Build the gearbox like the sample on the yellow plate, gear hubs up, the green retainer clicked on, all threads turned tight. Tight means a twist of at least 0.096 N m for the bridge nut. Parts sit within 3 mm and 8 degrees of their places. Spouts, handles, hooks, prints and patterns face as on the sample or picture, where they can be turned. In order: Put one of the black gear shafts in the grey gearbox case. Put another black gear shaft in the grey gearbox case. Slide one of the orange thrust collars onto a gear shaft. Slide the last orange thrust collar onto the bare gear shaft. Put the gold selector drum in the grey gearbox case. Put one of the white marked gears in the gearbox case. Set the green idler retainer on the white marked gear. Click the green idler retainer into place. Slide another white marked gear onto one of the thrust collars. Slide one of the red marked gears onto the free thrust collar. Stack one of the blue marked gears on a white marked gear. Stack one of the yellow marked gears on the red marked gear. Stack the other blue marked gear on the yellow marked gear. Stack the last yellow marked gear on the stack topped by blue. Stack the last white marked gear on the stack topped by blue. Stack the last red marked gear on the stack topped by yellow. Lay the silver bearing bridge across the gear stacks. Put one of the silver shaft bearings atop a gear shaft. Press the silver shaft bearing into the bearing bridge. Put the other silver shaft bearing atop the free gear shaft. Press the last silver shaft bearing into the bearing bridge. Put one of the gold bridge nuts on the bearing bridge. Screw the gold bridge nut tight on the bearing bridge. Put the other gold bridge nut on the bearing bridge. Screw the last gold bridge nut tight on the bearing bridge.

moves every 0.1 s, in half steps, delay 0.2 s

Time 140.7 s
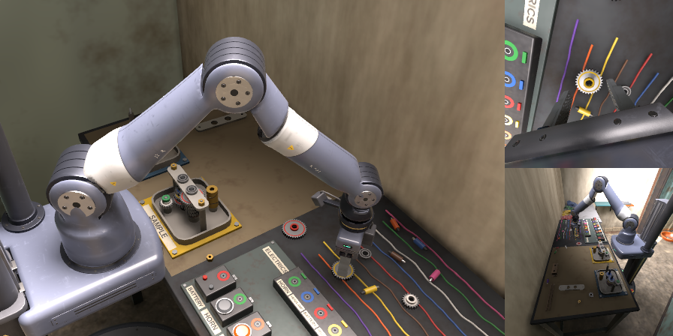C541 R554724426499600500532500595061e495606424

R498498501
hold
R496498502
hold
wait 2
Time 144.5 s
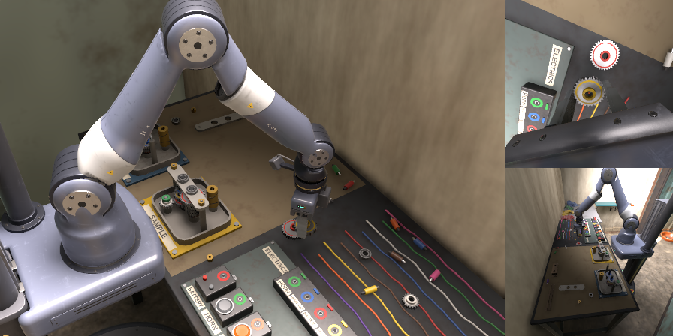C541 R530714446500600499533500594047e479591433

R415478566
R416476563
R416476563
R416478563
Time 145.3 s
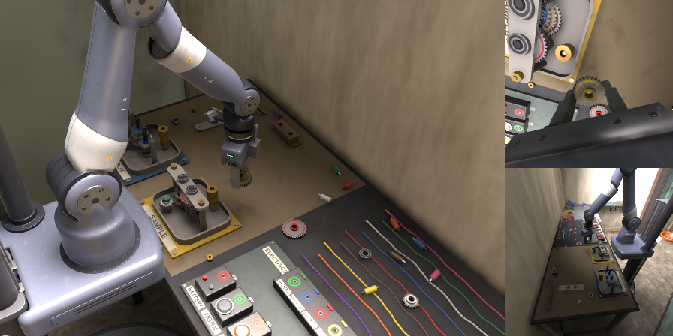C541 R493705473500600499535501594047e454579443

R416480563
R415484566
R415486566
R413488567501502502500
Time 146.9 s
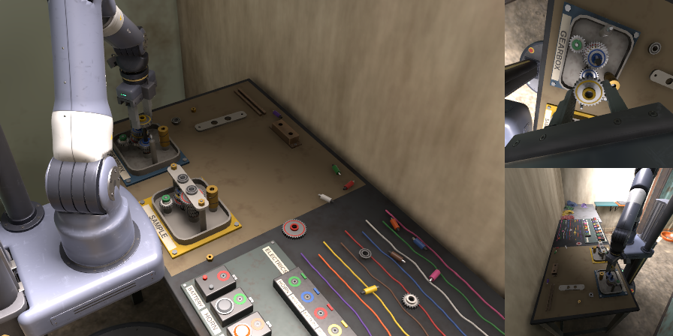C541 R429702522500600499537501593047e427582464

hold
hold
hold
R503498496
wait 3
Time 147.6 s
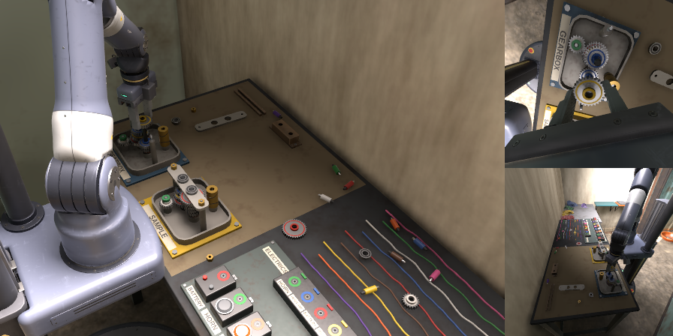C541 R430702522500600499537501593047e427582465

R501504497
R501512497
R499516498
R499518498
R501528497
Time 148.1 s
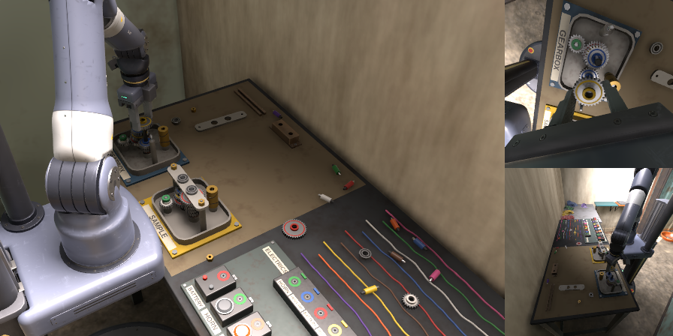C541 R430704522500600499537501593047e427583466

R501538497
R502540499
R501538497
R501528497
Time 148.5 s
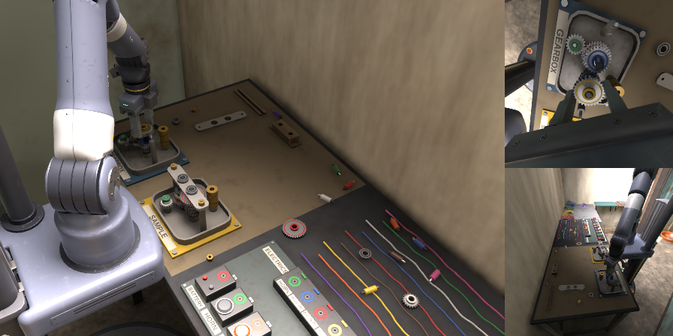C541 R430711522500600499537501593047e427586472

R499516498
R499506498
R501502497499502498500
hold
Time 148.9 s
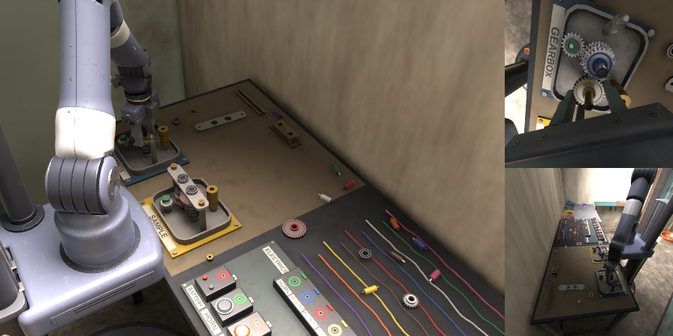C541 R429717522500600500537501593047e428588475

R501502497500500500500
hold
hold
R501502497500500500510
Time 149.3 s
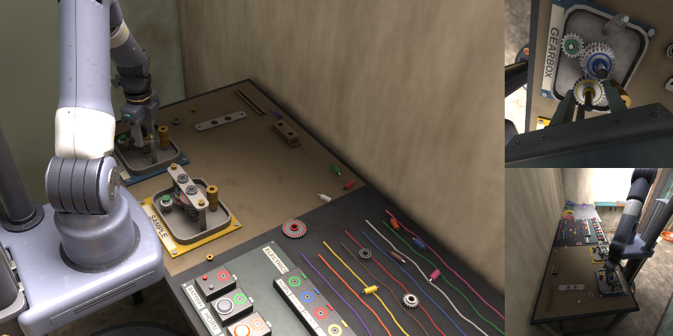C541 R429717522500600499538501593047e427588475

R501502497500500500508
hold
hold
hold
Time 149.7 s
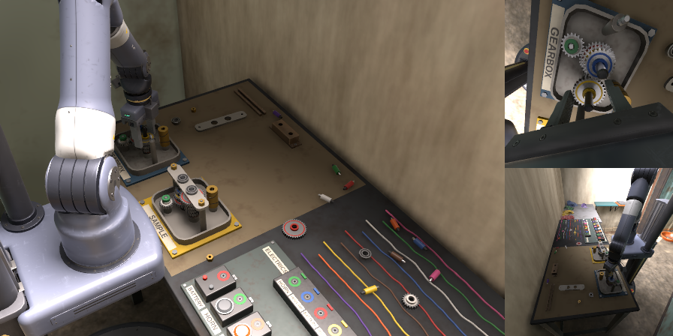C541 R429717522500600499538501593057e428588475

hold
hold
hold
R501486497
R501468497
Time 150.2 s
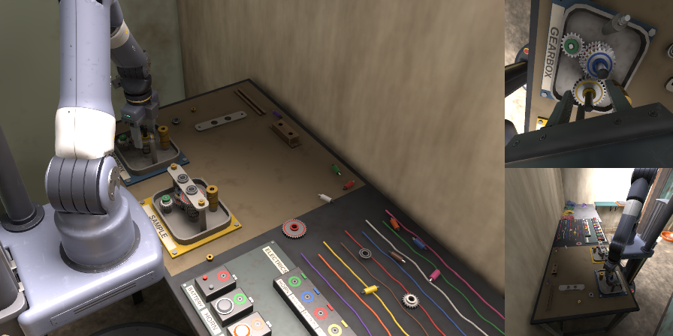C541 R430717522500600499538501593055e428588475

R501442497
R502422499500500500490
R512422489
R529440478
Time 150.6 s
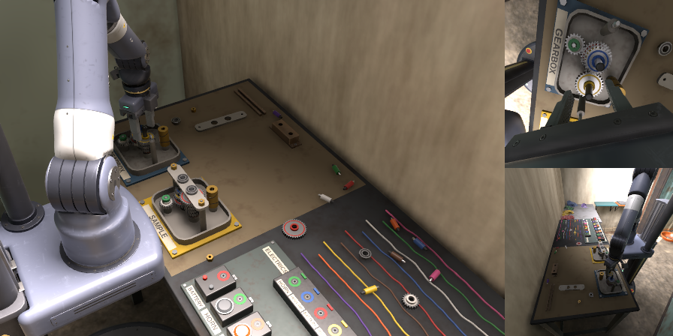C541 R430706522500600499538501593055e427583467

R554466462
R575490446500502500500
R586504436
R591506433
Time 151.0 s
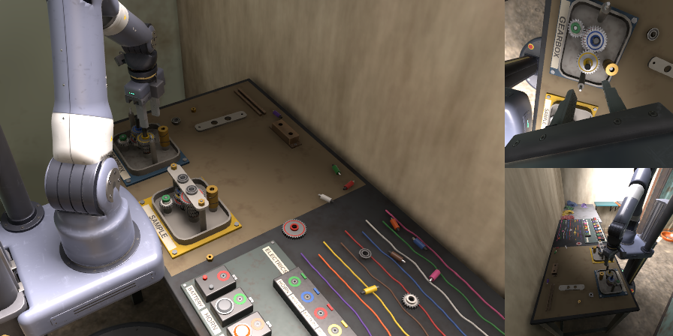C541 R440698514500600499538501592045e431578456

R593506432
R591506433501500497500
R593508432
R591508433499502498500
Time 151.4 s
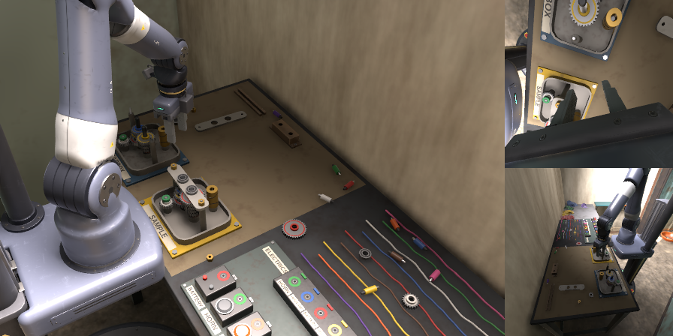C541 R460699500500600500538500592045e437577449

R591510433
R591512433
R593514432
R593514432
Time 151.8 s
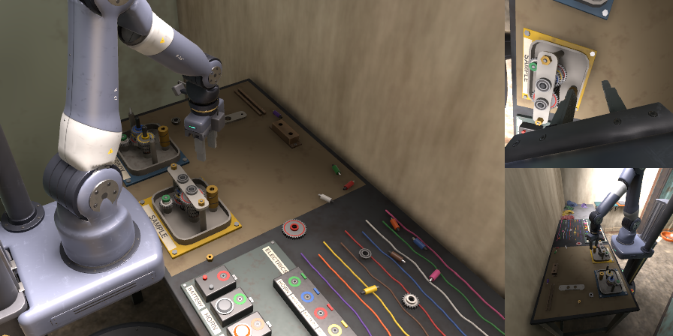C541 R479701486500600500539500592045e445577446

R592514435499502498500
R592514435
R591516433
R591516433
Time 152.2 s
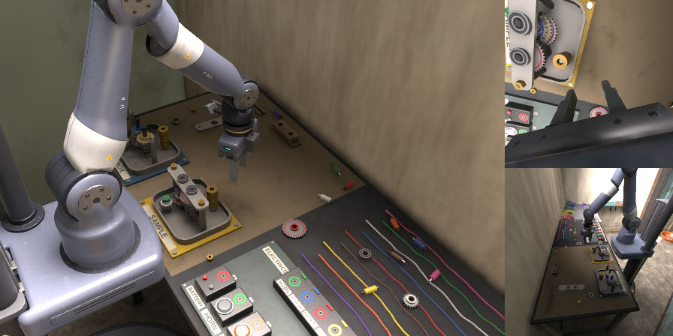C541 R499704472499600500540500592045e455580443

R591516433
R589516434499502498500
R591516433
R590514436
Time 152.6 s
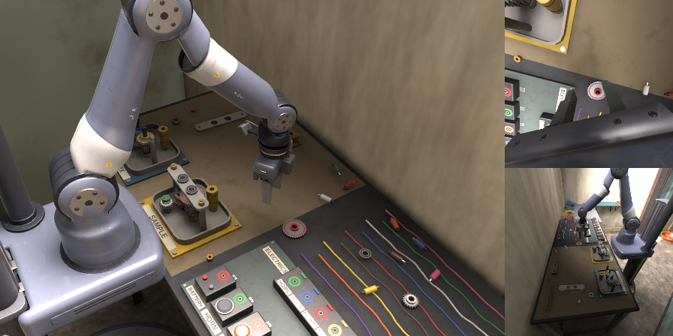C541 R516707459499600500540500591045e465583440

R591514433
R589514434499502498500
R589514434
R589514434
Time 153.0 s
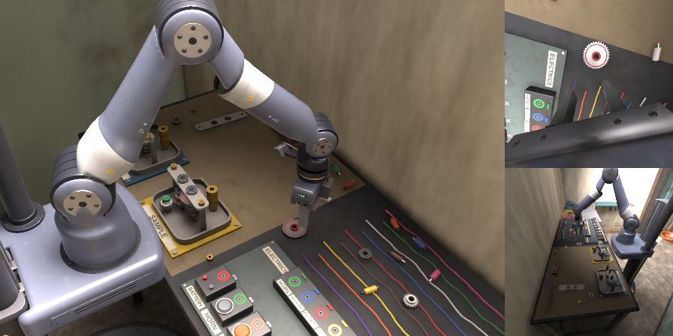C541 R536710445500600500541500591045e477590434

R587514435
R586514436
R587514435
R587514435499502498500
